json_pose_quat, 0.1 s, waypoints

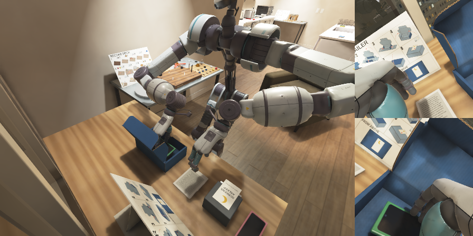R 610 21 64, 1 -3 -100, 100 2 1, 44, tips 19 28 152, 31 96 155, 6 88 151. L 609 280 155, 0 -1 -100, -100 -2 0, 73, tips 22 -11 153, 30 -104 155, 6 -105 155. Base. Camera 1031 522 751, -57 -54 -62, -70 71 4
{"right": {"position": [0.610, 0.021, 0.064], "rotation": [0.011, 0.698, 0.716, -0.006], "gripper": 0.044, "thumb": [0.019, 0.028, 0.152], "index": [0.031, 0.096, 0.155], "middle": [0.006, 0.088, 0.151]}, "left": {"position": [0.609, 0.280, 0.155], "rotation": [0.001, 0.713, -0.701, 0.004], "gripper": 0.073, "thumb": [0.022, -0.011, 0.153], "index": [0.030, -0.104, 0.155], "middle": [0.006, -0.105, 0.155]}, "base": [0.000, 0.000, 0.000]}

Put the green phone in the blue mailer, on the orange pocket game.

{"right": {"position": [0.611, 0.021, 0.051], "rotation": [0.013, 0.700, 0.714, -0.005], "gripper": 0.030, "thumb": [0.025, 0.058, 0.143], "index": [0.029, 0.069, 0.149], "middle": [0.006, 0.089, 0.152]}, "left": {"position": [0.608, 0.280, 0.156], "thumb": [0.022, -0.010, 0.153], "index": [0.030, -0.105, 0.155]}, "base": [-0.001, 0.000, 0.000]}
